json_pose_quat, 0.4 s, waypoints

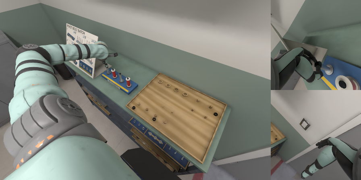R 404 -351 508, 0 0 -100, 100 0 0, 81, tips 13 -10 103, 18 89 104, 3 90 105. L 428 639 91, -1 0 -100, -40 -92 0, 6, tips 15 -25 90, 16 -51 92, 6 -36 57. Base. Head 40 47. Camera 98 52 581, 45 44 -77, 64 -76 -6
{"right": {"position": [0.404, -0.351, 0.508], "rotation": [0.001, -0.707, -0.707, 0.000], "gripper": 0.081, "thumb": [0.013, -0.010, 0.103], "index": [0.018, 0.089, 0.104], "middle": [0.003, 0.090, 0.105]}, "left": {"position": [0.428, 0.639, 0.091], "rotation": [0.000, 0.979, -0.202, -0.004], "gripper": 0.006, "thumb": [0.015, -0.025, 0.090], "index": [0.016, -0.051, 0.092], "middle": [0.006, -0.036, 0.057]}, "base": [0.000, 0.000, 0.000], "head": [0.701, 0.819]}

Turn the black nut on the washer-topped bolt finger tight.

{"right": {"position": [0.405, -0.350, 0.507], "rotation": [0.002, -0.707, -0.707, 0.000]}, "left": {"position": [0.429, 0.638, 0.090], "rotation": [0.004, 0.829, -0.559, -0.003], "gripper": 0.000, "thumb": [0.016, -0.032, 0.088], "index": [0.016, -0.045, 0.089], "middle": [0.006, -0.036, 0.054]}}
